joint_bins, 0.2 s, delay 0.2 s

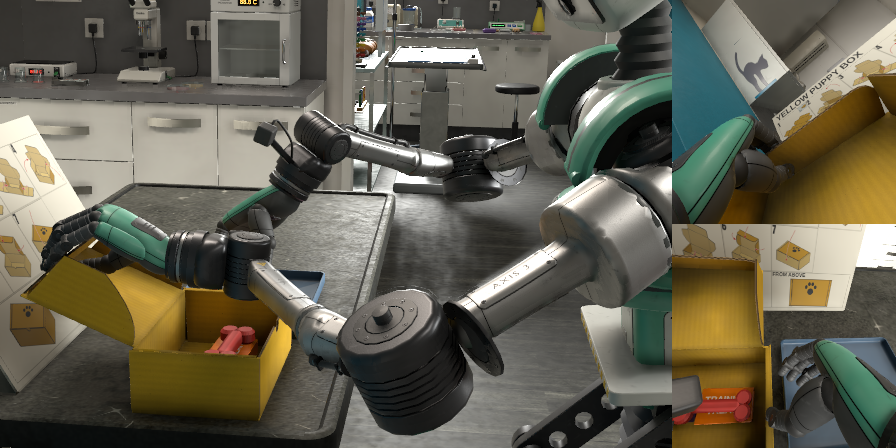R joints 58 49 -52 116 49 -80 89, 517 -115 83, -1 48 -88, 90 -38 -21, 43, tips 15 17 124, 21 75 125, 4 76 126, -13 76 122, -28 77 109. L joints 63 28 -72 91 -34 -59 90, 688 57 147, 85 3 -53, -53 1 -85, 0, tips 15 -43 124, 21 -56 125, 4 -56 125, -13 -56 123, -28 -57 111. Torso joints 260. Base. Camera 238 1121 484, 12 -96 -25, -99 -13 2

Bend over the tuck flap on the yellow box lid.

128 128 128 128 128 128 128 74 128 129 128 128 128 128 128 128 128 128 128 128 128 128 128 133 132 133 141 150 122 109 1 128 128 128 128 128 128 128 128 128 128 128 128 128 128 128 128 128 128 128
